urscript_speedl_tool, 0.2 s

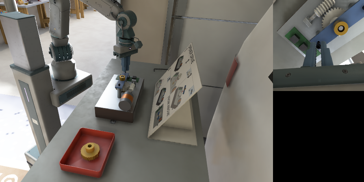R -34 420 832, -1 100 -1, -72 -1 -70, 9. Base. Camera 573, 2 55 83, 100 -5 0

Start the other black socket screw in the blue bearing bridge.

speedl(in_tool([-0.004, 0.000, 0.007, 0.00, 0.00, 0.00]), a=5)
rq_move(255)
set_base([0.000, 0.000, 0.00])
